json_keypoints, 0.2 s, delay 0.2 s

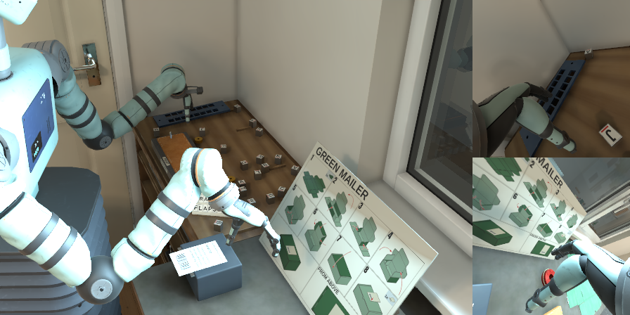R 540 -172 176, 2 -10 -100, 95 -31 5, 81, tips 13 -10 103, 18 89 104, 3 90 105. L 360 611 63, 12 -2 -99, -1 -100 2, 81, tips 13 9 104, 20 -87 105, 5 -88 105. Base. Camera 492 -996 933, 2 84 -55, 100 -2 0
{"right": {"points": [537.3, -160.8, 295.9, 491.8, -156.5, 174.0, 587.2, -188.1, 178.9], "thumb": [12.7, -10.4, 103.3], "index": [17.8, 89.1, 104.3], "middle": [3.4, 89.7, 105.3]}, "left": {"points": [346.1, 613.0, 182.2, 359.9, 560.8, 63.9, 360.7, 661.4, 62.3], "thumb": [13.0, 8.7, 103.8], "index": [20.3, -87.4, 104.7], "middle": [5.3, -87.9, 105.3]}, "base": [0.0, 0.0, 0.000]}

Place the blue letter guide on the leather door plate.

{"right": {"points": [537.6, -160.6, 295.8, 492.1, -156.1, 174.0, 587.5, -187.6, 178.7], "thumb": [12.6, -10.3, 103.3], "index": [17.8, 89.0, 104.3], "middle": [3.4, 89.6, 105.3]}, "left": {"points": [367.6, 684.9, 170.1, 382.6, 636.8, 50.1, 346.1, 730.6, 50.2], "thumb": [13.0, 8.8, 103.6], "index": [20.3, -88.3, 104.6], "middle": [5.3, -87.4, 104.9]}, "base": [0.0, -0.1, 0.000]}
